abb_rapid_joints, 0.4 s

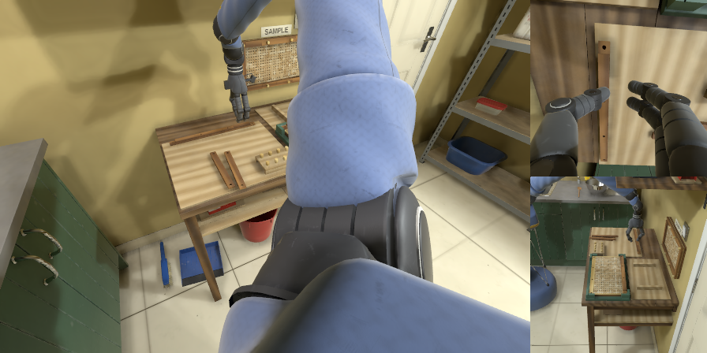R joints -29 133 -20 85 -36 40 -33, 621 -870 92, -1 0 -100, -80 60 1, 28, tips 0 -26 176, 15 25 178, -15 25 178. Torso joints 560. Base. Head -63 42. Camera 92 -84 582, 34 -66 -67, -89 -45 0
MoveAbsJ [-28.7,132.6,-19.7,85.1,-36.3,40.2,-33.4], vmax, fine, tool0;
g_MoveTo 28.4;
Set_thumb [0.0,-26.0,176.2];
Set_index [15.2,24.7,177.6];
Set_middle [-15.2,25.1,177.8];
Set_torso [559.6];
Set_base [0.0,0.0,0.0];
Set_head [-62.9,41.8];

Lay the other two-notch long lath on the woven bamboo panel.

MoveAbsJ [-35.6,135.0,-11.0,83.5,-36.4,39.9,-27.9], vmax, fine, tool0;
g_MoveTo 28.3;
Set_thumb [0.0,-25.2,176.0];
Set_index [15.2,24.3,177.8];
Set_middle [-15.2,25.3,177.7];
